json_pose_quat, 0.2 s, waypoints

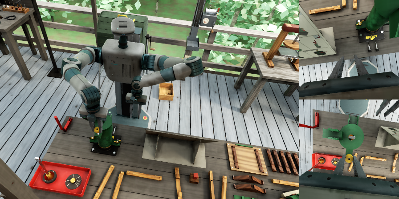R 721 15 310, 0 0 -100, 0 100 0, 29. L 470 176 158, 20 0 -98, 0 -100 0, 40. Base. Camera 1307 311 1206, -69 -4 -72, -14 99 8
{"right": {"position": [0.721, 0.015, 0.310], "rotation": [0.000, -0.001, -1.000, 0.001], "gripper": 0.029}, "left": {"position": [0.470, 0.176, 0.158], "rotation": [0.001, 0.995, -0.001, 0.101], "gripper": 0.040}, "base": [0.000, 0.000, 0.000]}

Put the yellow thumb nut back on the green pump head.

{"right": {"position": [0.721, 0.015, 0.307], "rotation": [0.000, 0.000, -1.000, 0.000], "gripper": 0.000}, "left": {"position": [0.470, 0.175, 0.158]}}
